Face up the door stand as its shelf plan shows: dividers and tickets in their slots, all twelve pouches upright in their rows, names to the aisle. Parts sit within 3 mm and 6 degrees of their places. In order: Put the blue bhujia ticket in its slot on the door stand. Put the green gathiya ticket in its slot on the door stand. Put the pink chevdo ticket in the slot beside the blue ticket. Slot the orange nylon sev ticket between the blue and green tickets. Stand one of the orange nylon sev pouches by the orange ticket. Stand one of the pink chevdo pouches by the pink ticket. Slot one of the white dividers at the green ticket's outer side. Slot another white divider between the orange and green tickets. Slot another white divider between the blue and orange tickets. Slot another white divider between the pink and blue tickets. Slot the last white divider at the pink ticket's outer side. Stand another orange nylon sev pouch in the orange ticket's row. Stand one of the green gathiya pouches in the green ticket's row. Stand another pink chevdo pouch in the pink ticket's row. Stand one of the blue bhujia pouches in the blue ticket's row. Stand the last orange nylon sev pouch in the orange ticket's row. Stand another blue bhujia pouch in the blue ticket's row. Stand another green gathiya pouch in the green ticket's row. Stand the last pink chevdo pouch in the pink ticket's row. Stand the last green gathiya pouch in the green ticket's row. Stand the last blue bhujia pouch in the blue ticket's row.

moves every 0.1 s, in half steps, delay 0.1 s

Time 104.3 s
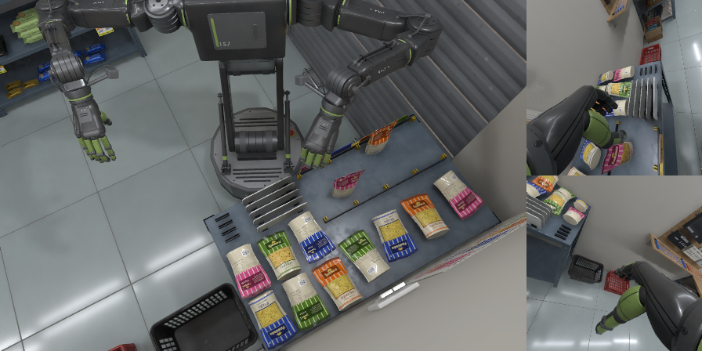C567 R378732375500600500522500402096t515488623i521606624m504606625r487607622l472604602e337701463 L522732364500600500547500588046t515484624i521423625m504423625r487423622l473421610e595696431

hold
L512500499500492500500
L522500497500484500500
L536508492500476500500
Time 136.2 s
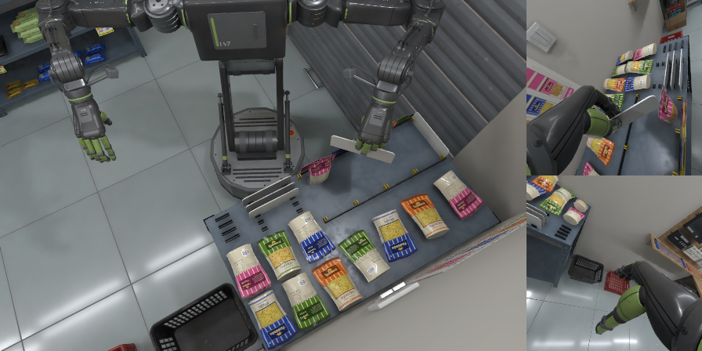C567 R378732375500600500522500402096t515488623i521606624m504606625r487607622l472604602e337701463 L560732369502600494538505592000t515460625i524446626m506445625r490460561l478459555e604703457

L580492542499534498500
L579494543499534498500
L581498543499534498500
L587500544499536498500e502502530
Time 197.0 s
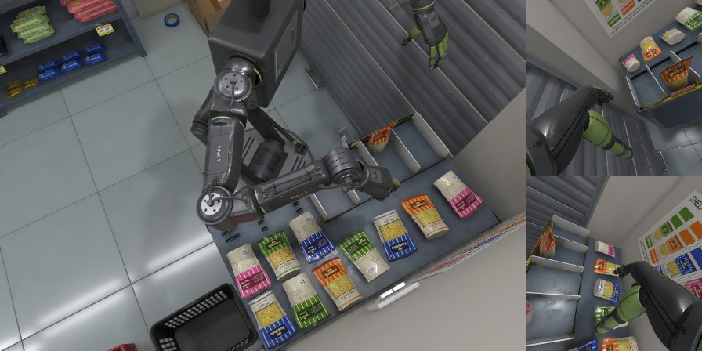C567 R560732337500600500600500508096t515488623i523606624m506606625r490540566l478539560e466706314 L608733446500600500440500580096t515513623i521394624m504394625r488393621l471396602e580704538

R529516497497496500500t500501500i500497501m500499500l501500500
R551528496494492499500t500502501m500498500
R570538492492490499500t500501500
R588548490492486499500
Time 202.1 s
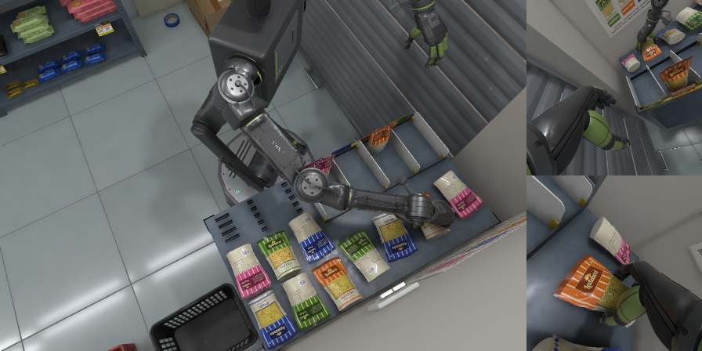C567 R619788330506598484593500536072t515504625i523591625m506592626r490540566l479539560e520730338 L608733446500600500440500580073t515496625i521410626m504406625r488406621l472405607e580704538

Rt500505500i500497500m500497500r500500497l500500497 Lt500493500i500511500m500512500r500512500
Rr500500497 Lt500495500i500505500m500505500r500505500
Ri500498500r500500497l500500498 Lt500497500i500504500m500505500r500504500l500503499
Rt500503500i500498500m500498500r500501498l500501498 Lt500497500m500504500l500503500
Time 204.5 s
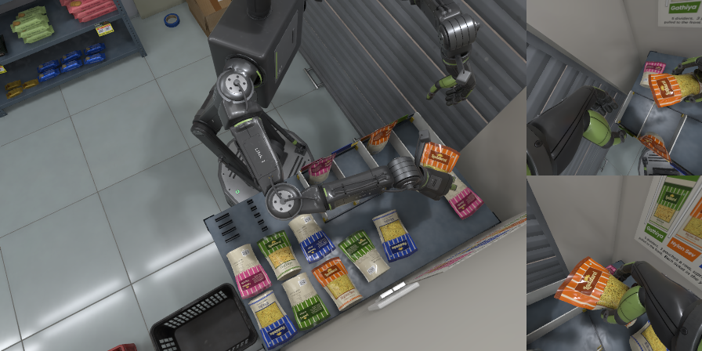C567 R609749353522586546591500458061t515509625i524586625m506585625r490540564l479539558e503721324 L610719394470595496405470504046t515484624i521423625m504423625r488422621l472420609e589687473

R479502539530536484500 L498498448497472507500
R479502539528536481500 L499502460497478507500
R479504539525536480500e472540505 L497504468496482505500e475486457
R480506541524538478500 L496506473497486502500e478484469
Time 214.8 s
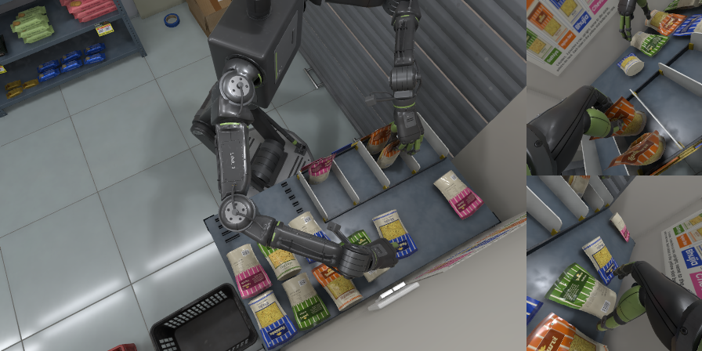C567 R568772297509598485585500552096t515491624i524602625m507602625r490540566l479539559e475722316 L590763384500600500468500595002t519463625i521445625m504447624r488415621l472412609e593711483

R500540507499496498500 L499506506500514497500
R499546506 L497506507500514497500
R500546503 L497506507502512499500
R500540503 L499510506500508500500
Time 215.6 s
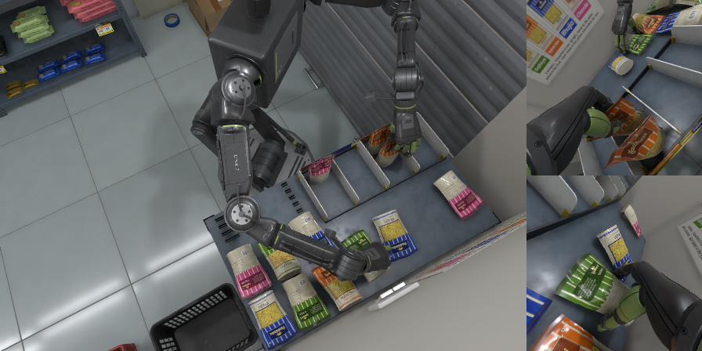C567 R568788298511598485584499554096t515491624i524602625m507602625r490540566l479539559e477728318 L590767385502600501482499598002t519463625i521445625m504447624r488415621l472412609e593713485

R498500501
hold
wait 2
Rt500502501i500498500m500498500 Lt497501500i500497500m500495502r499506501l499507501
Rt500514501i500487500m500488500 Lt495516499i500484499m501485501r499512500l500514500
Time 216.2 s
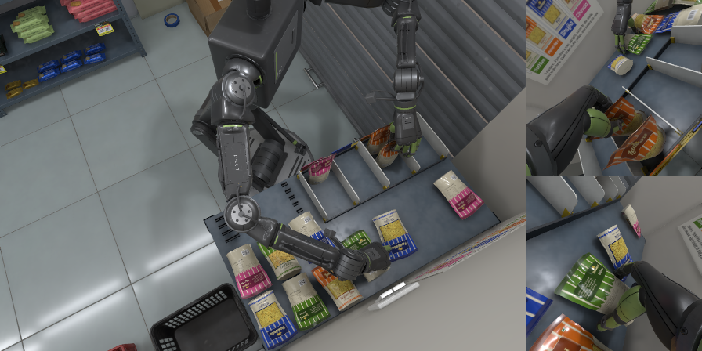C567 R568788298511598485584499554096t515491624i524602625m507602625r490540566l479539559e477728318 L590767385502600501482499598002t519463625i521445625m504447624r488415621l472412609e593713484

Rt500513500 Lt495526498i500475498m501478500r500507500l500506499
Ri500490500m500489500 Lt498519499i500481499m500486500
Rt500501499m500495500 Lt500508500i500492501m500491501
R500498503t500502500i500498500m500499500 L498500504t501500501i500500502r500499500
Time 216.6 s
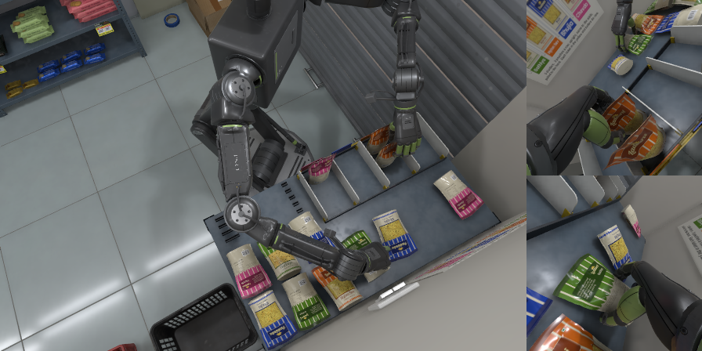C567 R568788298511598485584499554071t515504624i524589625m507590625r490540566l479539559e477728318 L590767385502600501482499598044t514484624i521423624m504427625r487424622l472421609e593713484

Rt500506501i500497500m500498500r500500498l500500499 Li500502501
R500486503r500500497l500500498 L500486503t501499500m500499500
R500470503t500505500l500500497 L500470503
R500456503r500500497 L500452503
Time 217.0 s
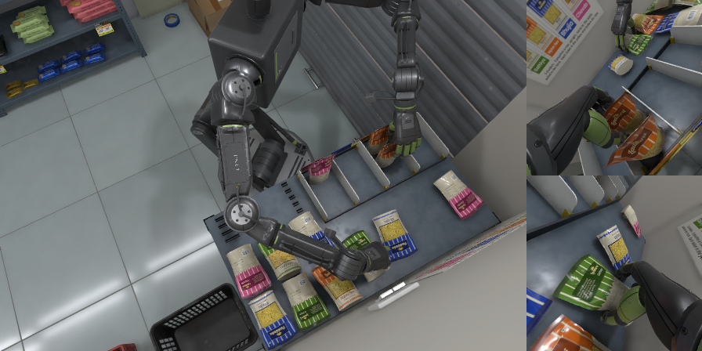C567 R568787298511598485584499554065t515507625i524586625m507587626r490540564l479539558e477728318 L590766385501600502482499598046t515484624i521423626m504423626r487423622l472420609e593713485

R500446503501500502500t500503500i500498500l500501498e498474494 L497440502
R509436516508502504500i500497500m500498500r500501498 L498432501
R518430533517506510500 L498432501
R532428553526510516500t500501500 L504426499500502500500
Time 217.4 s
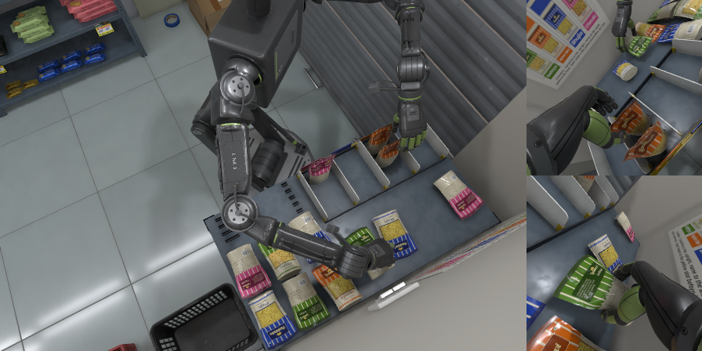C567 R569776299509599487584499554061t515509625i524585626m507586626r490541561l478540555e477723317 L590754385502600501482499598046t515484624i521423626m504423626r487423622l472420609e593706485

R544430567535514519500r500500501l501500501 L513416494497506500500e498456490
R552438578543516524500r500499502 L524404486496512498500e495452486
R554446584546518524500l500499502 L535398480494518499500
R552452585546518521500r499500502 L543402475494522499500
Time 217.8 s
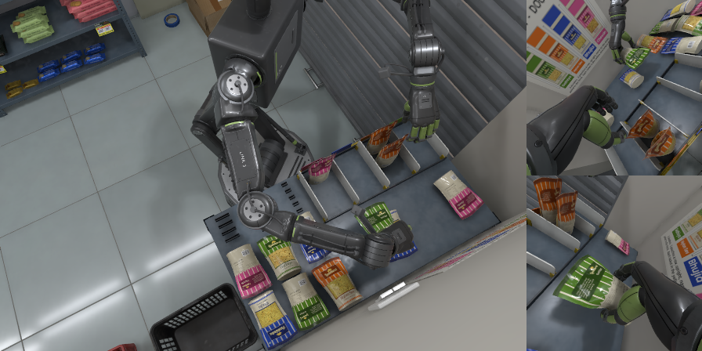C567 R578761314495599513589499545060t515509625i524584626m507585626r491541562l479540556e489720318 L594736383503600500487500599046t515484624i521423626m504423626r487423622l472420609e593697483

R553458587550518519500t500500499 L547408470493524500500
R553464587551518518500r500500501e557502526 L544428469493522500500
R551472587550518516500l501500501 L539452475494518499500
R551476587549518514500r500500501 L527478483496512498500
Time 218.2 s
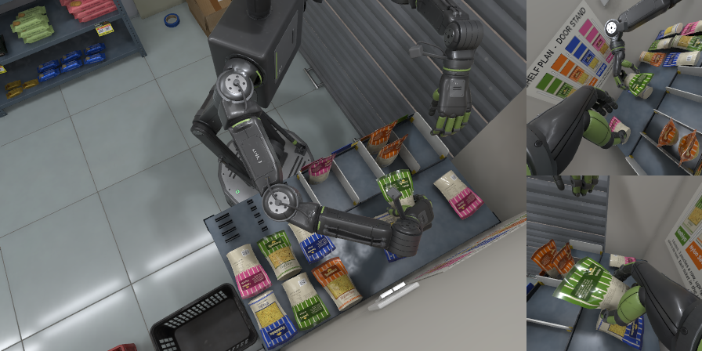C567 R589752334484586549595499532061t515509624i524584626m507585626r490541564l478539558e503720323 L604717376502600495504505600046t515484624i521423626m504423626r487423622l472420609e590692473

R550478589551518513500t500501501m500499500 L518496490497508500500
R548482586551518511500 L508506497
R547486584549520507500 L503504500499502498500
R541492576545518505500e510538522
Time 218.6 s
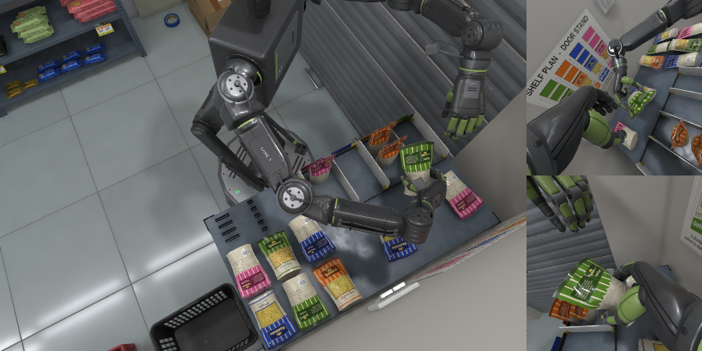C567 R600746354485559579598499519061t515509624i524584626m507584626r490541565l479539558e511726329 L608714373501600493510507599046t515484624i521423626m504423626r487423622l472420609e588691467

R534494566539514504500i500499500
R524500549528510502500
R516508537520508501500
R508506521512504499500
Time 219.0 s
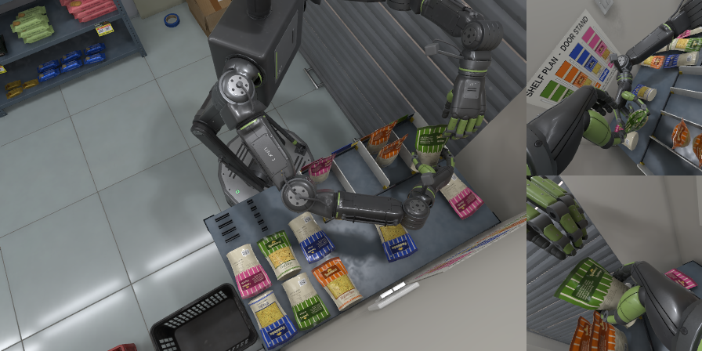C567 R608744368493534594600499508060t514509625i524584626m507584626r490541565l479539558e513733334 L608714373502600493511507599046t515484624i521423626m504423626r487423622l472420609e588691467

L497500502
R498500501
hold
hold
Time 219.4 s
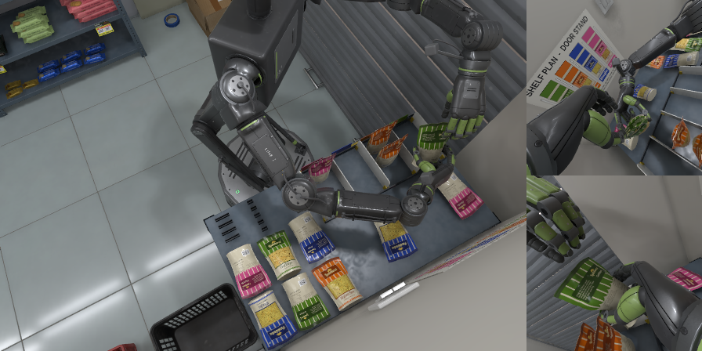C567 R609745371494529596600498506060t514509625i524584626m507584626r490541565l479539558e514735335 L608715373502600493511507599046t515484624i521423626m504423626r487423622l472420609e588692467

L501508512494498502500t500502500i500498500m500498500r500498500l501498500
L500514522487498502500t500508500i500492500m500492500r500491500l501495501
L501518529484498501500r500492500
L500518524484498501500
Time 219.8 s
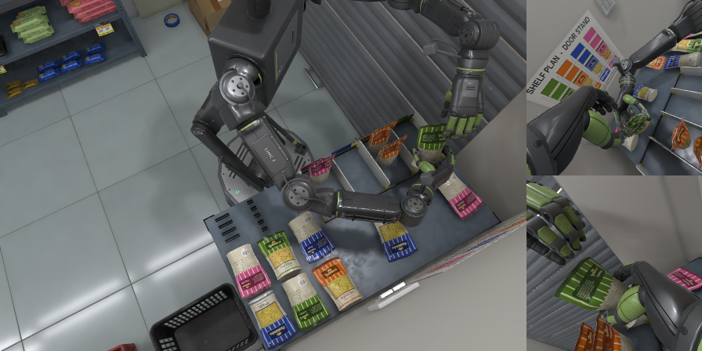C567 R609745370494529596600498506060t514509625i524584626m507584626r490541565l479539558e514736335 L609716375501599488510512599051t515486624i521420626m504420626r487419622l473417609e590695472

L500528510488498501500l500497499
L498538497
L498550487e499522496
L499554484l500499500e500520490
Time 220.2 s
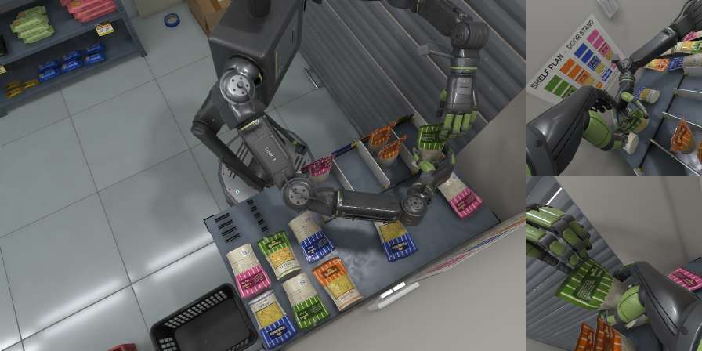C567 R609745371494529596600498506060t514509625i524584626m507584626r490541565l479539558e514735335 L609722377501598480509520598061t515491624i521415626m504415626r487414622l473413609e593701479

L499548488
L497534492
L498518497
L497504500
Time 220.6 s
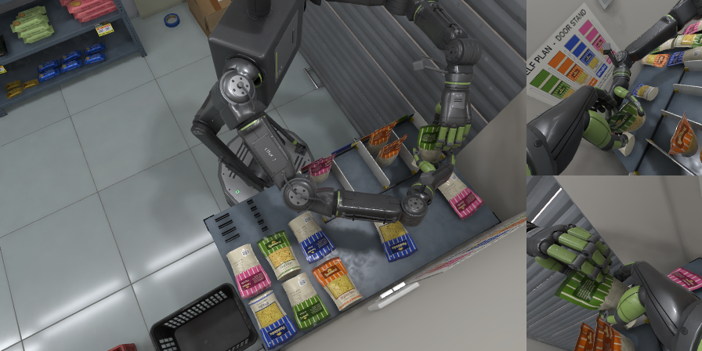C567 R610745371494529596600498506060t514509625i524584626m507584626r490541565l479539558e514735335 L609732374501598480509520598061t515492624i521415626m504415626r487414622l473412609e592706477

hold
hold
Lt501491501i500507500m500507500
Lt502479501i501509501m499508502
Li502506501
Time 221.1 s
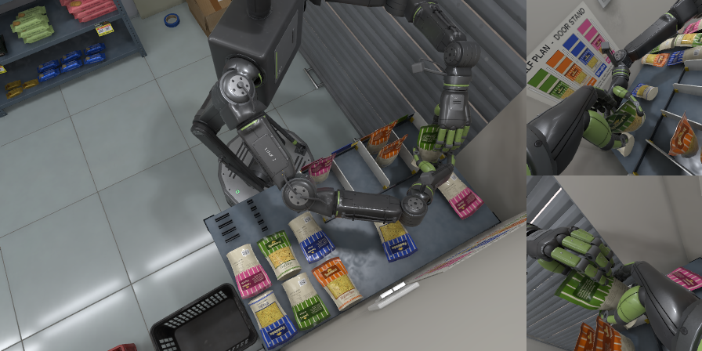C567 R609745371494529596600498506060t514509625i524584626m507584626r490541565l479539558e514735335 L609733373501598480509520598058t515490624i521417626m504417626r487414622l473412609e592706477

Lt502481499i501506501m499507501
Lt502484499i500506501m500509500
Lt501489499i500507501m500510500
Li500508500m500510499
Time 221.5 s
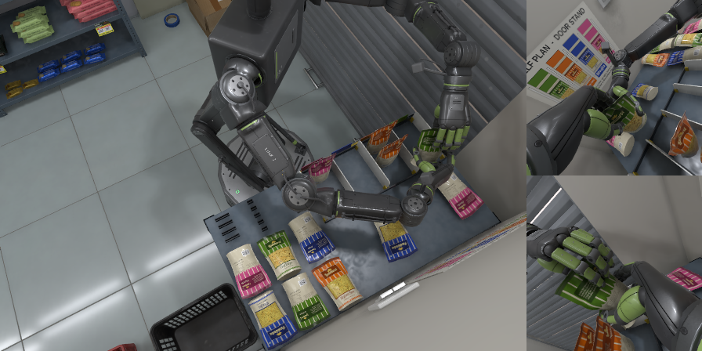C567 R609745371494529596600498506060t514509625i524584626m507584626r490541565l479539558e514735335 L609733373501598480509520598023t518465625i522426627m503428627r487414622l473412609e592706477

Li499511499m500510498
Li499511498m501511497
Li499511498m501510497
Li499511497m501509497
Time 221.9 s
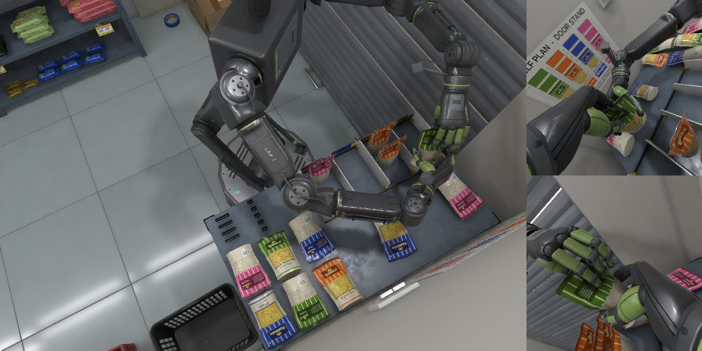C567 R609745371494529596600498507060t514509625i524583626m507584626r490541565l479539558e514735335 L609733373501598480509520598010t518462625i522436627m503439626r487414622l473412609e592706477

Li499510498
Lm500504499
hold
hold
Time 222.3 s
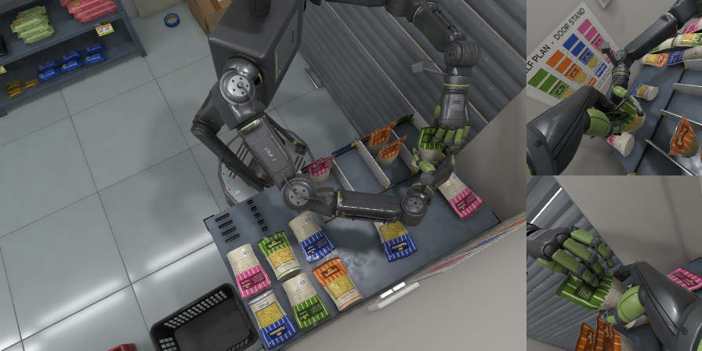C567 R609745371494529596600498507060t514509625i524583626m507584626r490541565l479539558e514735335 L609733373501598480509520598003t518463625i521445626m504446624r487414622l473412609e592706477

hold
Rt501496501i500505501m500505500l500500501
Rt501488501i500513501m500513500r500500501
Rt501484499i500515500m500517500
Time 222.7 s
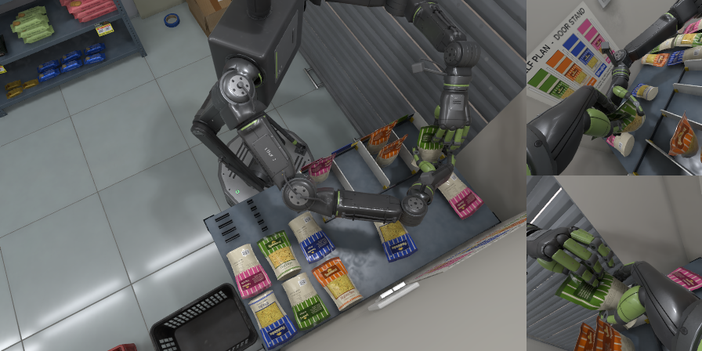C567 R610745371494529596600498507067t515506625i524587626m507587626r490541565l479539559e514735335 L609733373501598480509520598002t518463625i521446625m504447624r487414622l473412609e592706477

Rt500488498
Ri500506499
R499500498
R500496483
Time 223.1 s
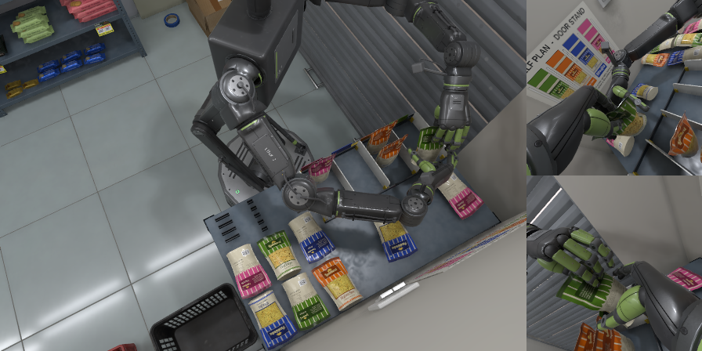C567 R610745371494529596600498506095t515492624i524602626m507602626r490541566l479539559e514735335 L609733373501598480509520598001t518463625i521445626m504447624r487414622l473412609e592706477

R502492464
R503490452
R501488448 L500496503
R490488461498500501500 L504486512
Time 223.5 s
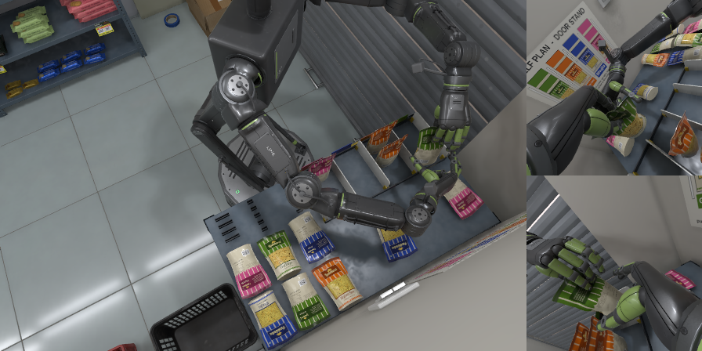C567 R610743362494529596600498506096t515491624i524603625m507602626r490541566l479539559e516733336 L609733373501598480509520598001t518463625i521446626m504447624r487414622l473412609e592706477

R480486475493498500500 L508474526500498500500
R475484486482494498500 L510464542503494500500
R479484490469490497500 L512460560506488501500
R495490496458486495500 L512472580508478501500
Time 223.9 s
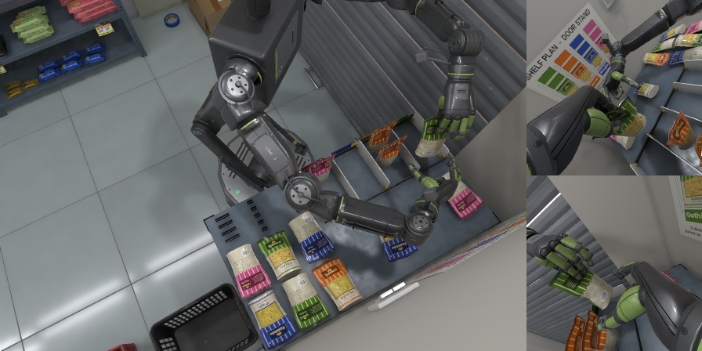C567 R607741356492538592600499509096t515491624i524603625m507602626r490541566l479539559e516729334 L611727380502598482505518598001t518463625i521446626m504448624r487414622l473412609e593704481

R512496504451484493500 L509490596514470502500e504474580
R524502510447482491500 L503524603518464505500e499482589
R528508509446482489500e542450522 L496552593517462507500
R534514510445482487500 L493576566515466507500
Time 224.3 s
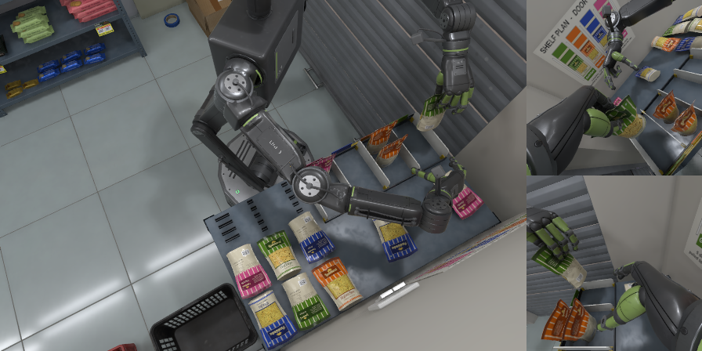C567 R609742356485569571598499522096t515491624i524603625m507602626r490541566l479539559e521720335 L613729400502600493482508598001t518463625i521446626m504448624r487414622l473412609e594699498

R537512511445480485500 L491580536511476505500
R538524513447482483500 L492578513507488503500
R541522513449482479500 L493564500503494500500
R540524516448482478500 L492558503
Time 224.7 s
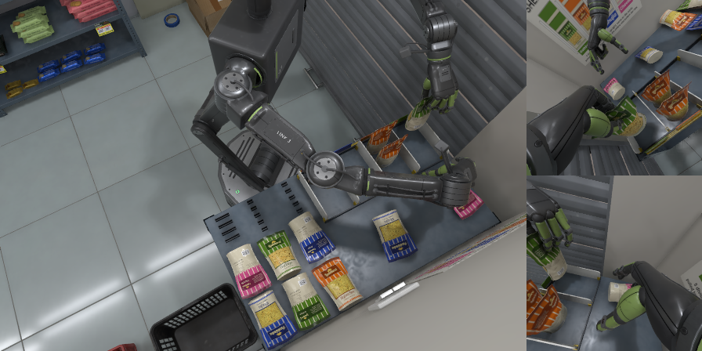C567 R618747357487592536593499536096t515491624i524603625m507602626r490541566l479539559e529712341 L611745407500600499467501594001t518463625i521446626m504448624r487414622l473412609e593703506

R542528515450482477500 L493554507
R544532514451482476500 L494552512500500500500
R544536514450482474500 L492552510
R545542512452482473500 L494544509
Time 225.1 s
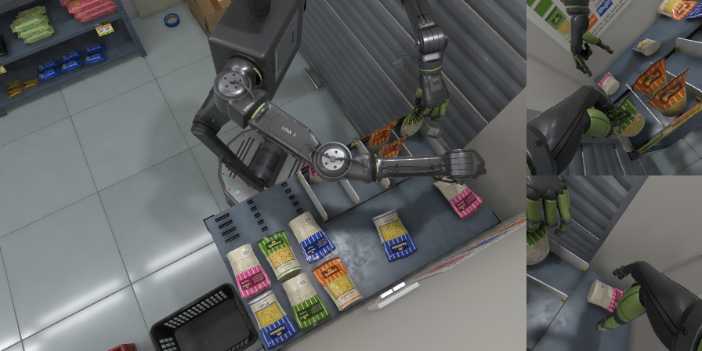C567 R629754358501600499587499549096t515491624i524603625m507602626r490541566l479539559e533711346 L610757409499600500466500594001t518463625i521446626m504448624r487414622l473412609e592709508

R544548511456482472500e510516518 L495530506
R539554504463484475500e507518517 L495514503
R532552500471488479500e508526519
R520544493482494485500e506526515
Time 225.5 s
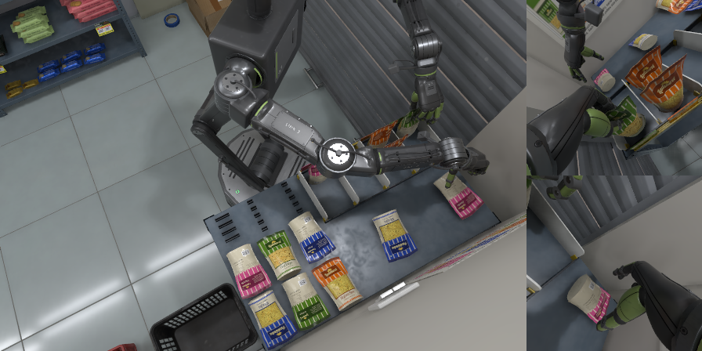C567 R639764358522593470580500560096t515491624i524603625m507602626r490541566l479539559e535714350 L609763410499600500466500594001t518463625i521446626m504448624r487414622l473412609e592713509

R511534492491496491500 L498500501
R503516493
hold
hold
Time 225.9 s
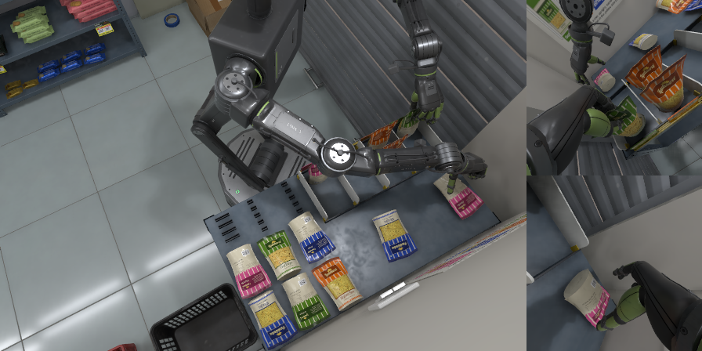C567 R642770357528590465579500562096t515491624i524603625m507602626r490541566l479539559e536718352 L610763410499600500466500594001t518463625i521446626m504448624r487414622l473412609e592713509

hold
R498500501
R497500500 L499498498
hold
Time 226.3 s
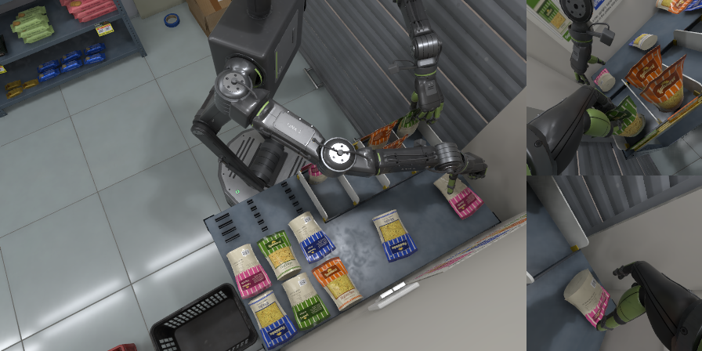C567 R642770357528590465579500561096t515491624i524603625m507602626r490541566l479539559e536718352 L610763410499600500466500594001t518463625i521446626m504448624r487414622l473412609e592713509

R496498498
R497498500
hold
L497500500
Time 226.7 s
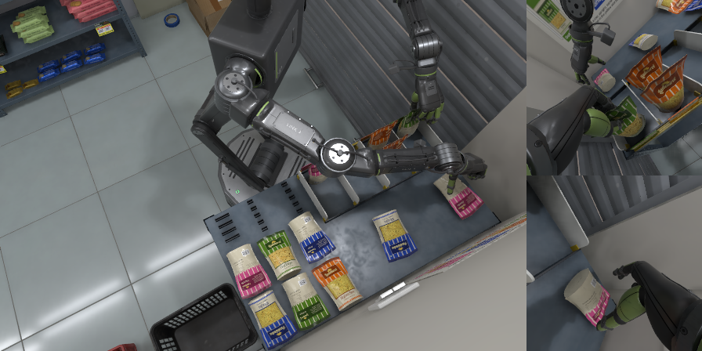C567 R642770357528590465579500561096t515491624i524603625m507602626r490541566l479539559e536718352 L610763410499600500466500594001t518463625i521446625m504448624r487414622l473412609e592713509

hold
hold
hold
hold
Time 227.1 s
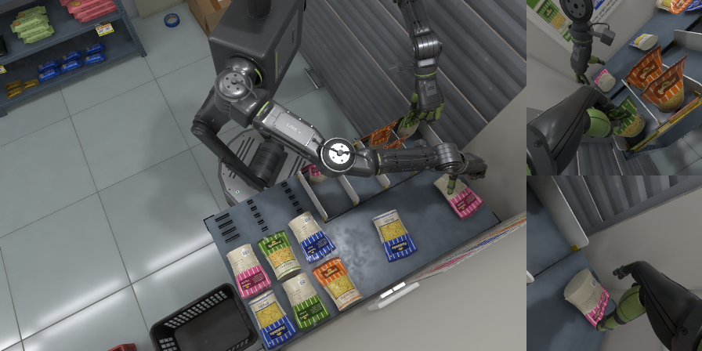C567 R642770357528590465579500561096t515491624i524603625m507602626r490541566l479539559e536718352 L610763410499600500466500594001t518463625i521446625m504448624r487414622l473412609e592713509

hold
hold
hold
hold
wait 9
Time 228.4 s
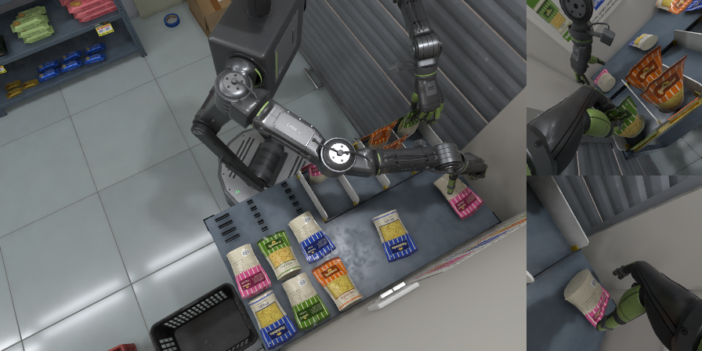C567 R642770357528590465579500561096t515491624i524603625m507602626r490541566l479539559e536718352 L610763410499600500466500594001t518463625i521446625m504448624r487414622l473412609e592713509

R497514500500502500500 L498502501498506501500
R499528498499504498500 L497506502498510501500
R500540500499504498500 L497506502500512503500
R500546500500504500500 L498506501498512504500
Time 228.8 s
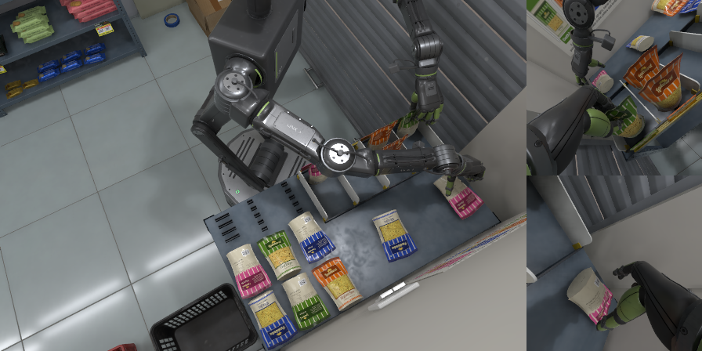C567 R642774356527589464580499560096t515491624i524603625m507602626r490541566l479539559e536720353 L609764410499600499471501596001t518463625i521446625m504448624r487414622l473412609e592713509

R498550501 L498506501497510502500
R497546500 L500506503498508501500
R497538502 L497510502498506501500
R497530500 L496514501
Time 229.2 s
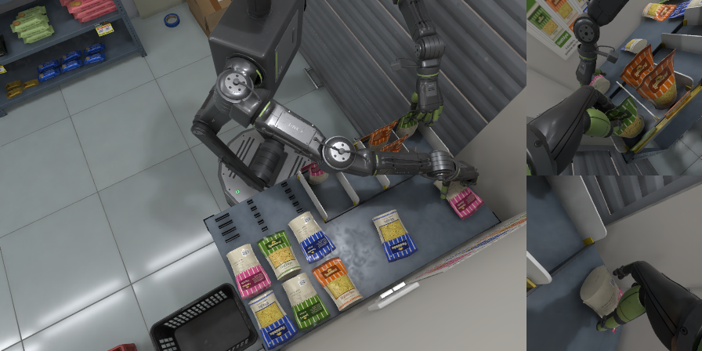C567 R642784356526590464581500559096t515491624i524603625m507602626r490541566l479539559e537725357 L610765410497600498478502598001t518463625i521446625m504448624r487414622l473412609e592715509

R498516501 L498510501501502502500
hold
hold
hold
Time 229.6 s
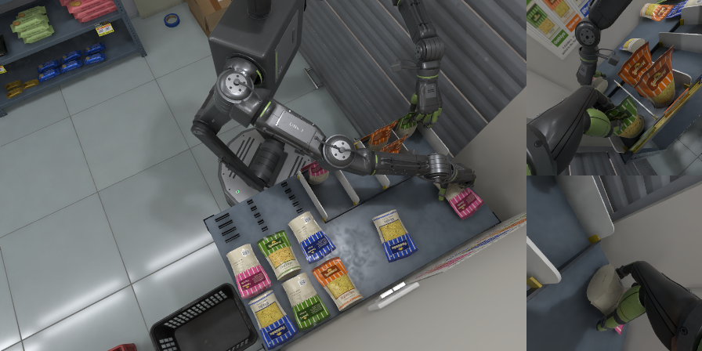C567 R642787356526589464581500559096t515491624i524603625m507602626r490541566l479539559e538727360 L609767410496600498479501598001t518462625i521446625m504448624r487414622l473412609e591716509

hold
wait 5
Rt500510501i500493500m500493500 Lt497508499i500490500m500488501r500517501l501521500
Rt500514501i500490500m500489500 Lt496522499i500479500m500474501r500510500l500510500
Rt500512500i500490499m500489499 Lt497525499i500474499m500479501r500504499l500502499
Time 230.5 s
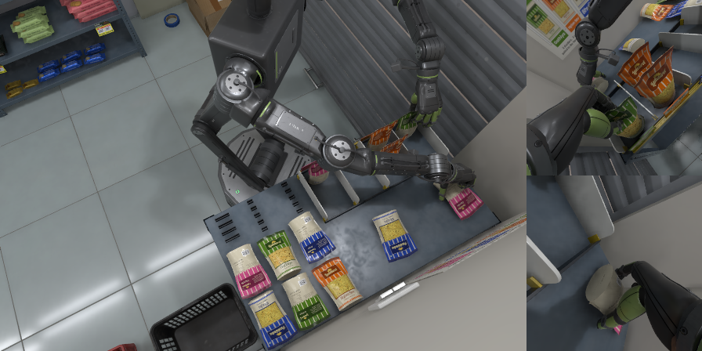C567 R642787356526589464581500559085t515497625i524597626m507598626r490541566l479539559e538727360 L609767410496600498479501598011t516466624i521441625m504440625r487423623l473425610e591716509

Rt500505500i500495500m500495500 Lt499514500i500485500m500487500r500497499
Rt500503500m500497500r500500499l500500499 Lt500503500i500496500m500497500
Rt500504500i500498500m500496500r500500497l500500498
R497494500l501500497 L497494500i500502500
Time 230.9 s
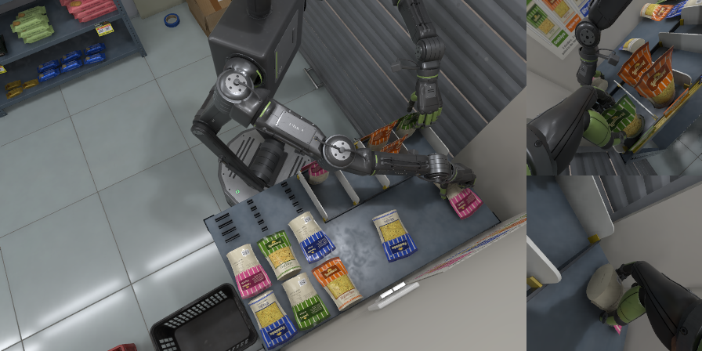C567 R642787356526589464581500559071t515505625i524590626m507590625r490541565l479539559e538727360 L609767410496600498479501598047t514484624i521422625m504423625r487423621l473421609e591716509

R496478501r500500497 L497478500
R496460501t500503500i500498500m500497500l500501498 L497458500e502478503
R496448501t500503500r500501498 L497444502e504466502
R488442501t500504500i500498500 L497436502
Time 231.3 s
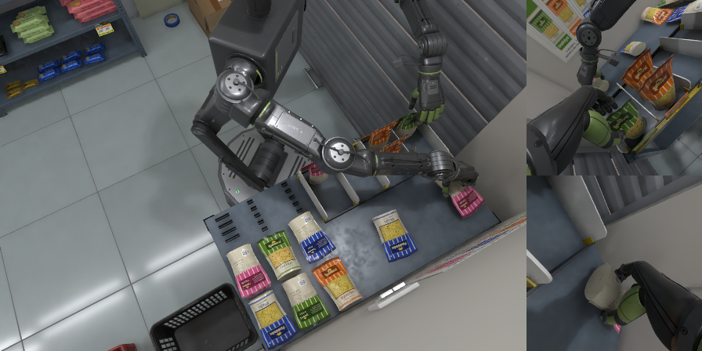C567 R642782356527589464581500559066t515507625i524588625m507588625r490541562l479540556e537725357 L609761410496600498479501598046t514484624i521423625m504423625r487423621l473421609e592714509

R474434501i500498500m500498500e476464448 L498440501
R454428500i500498500m500497500e462460431 L498450504500498500500
R431426499t500503500i500498500e444458420 L496462515499494498500
R411426499e433458418 L495468535500488497500
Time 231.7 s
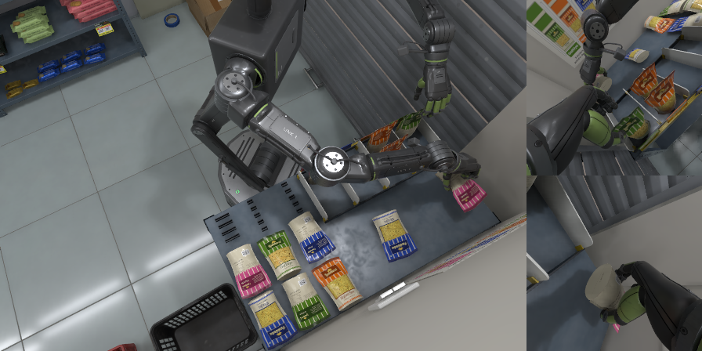C567 R635767356527589464581500559063t515509625i524587625m507586626r490541561l478540555e532718346 L609749411496600498478501598046t514484624i521423625m504423625r487423621l473421609e592707510

R400430499t500502500r500500501 L495466559502480499500
R396436502l501500501 L496460578502472499500
R393442501t500501500r500499502 L495458594502468499500
R391444501l500499502 L495456598503466498500
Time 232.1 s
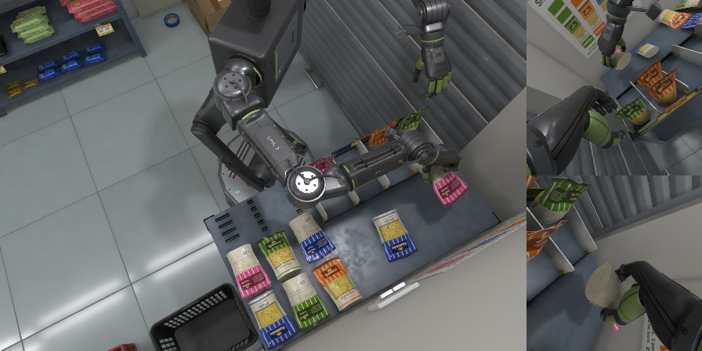C567 R614753356528589464581499559061t516509625i524586625m507585626r490541562l479540556e516710329 L609741425498600498462501592046t514484624i521423625m504423625r487423621l473421609e589703521

R388450500t499500500 L495462587503470498500
R387452499r500500501e412474461 L496470571502474499500
R390456499r500500501e414476467 L497480551503482500500
R394458498t500501500r500500501l501500501e416478478 L497488534503488500500
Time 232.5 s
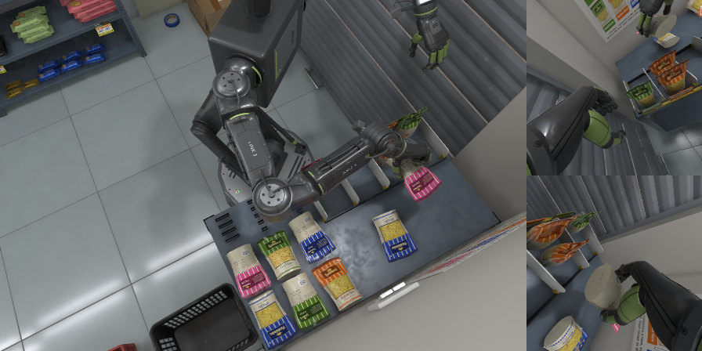C567 R590742356528589463581499559062t515508625i524586625m507585626r490540563l478539557e497705319 L608734443500600499443501582046t514484624i521423625m504423625r487423621l473421609e581700536

R407466499502500503500r500500501 L497496517
R422474501
R444482500
R466490500
